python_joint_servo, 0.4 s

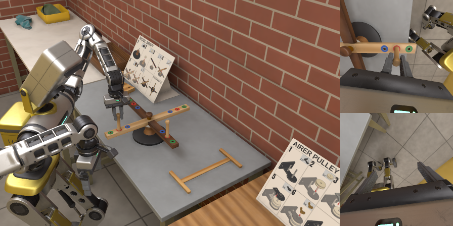R joints -8 123 34 115 -51 95 -140, 322 -297 285, 0 0 -100, 0 -100 0, 110. L joints -15 133 30 137 126 -66 -7, 281 214 177, 0 0 -100, -90 -44 0, 19. Torso joints 357. Base. Camera 645 -1078 1093, -8 83 -56, 100 10 1
right.servo_j([-0.147, 2.139, 0.596, 2.014, -0.887, 1.655, -2.452])
right.gripper.move(0.110)
left.servo_j([-0.263, 2.329, 0.527, 2.400, 2.205, -1.155, -0.115])
left.gripper.move(0.019)
torso.move(0.357)
base.move(0.000, 0.000, 0.000)

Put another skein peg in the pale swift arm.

left.servo_j([-0.265, 2.329, 0.525, 2.402, 2.201, -1.151, -0.114])
left.gripper.move(0.044)
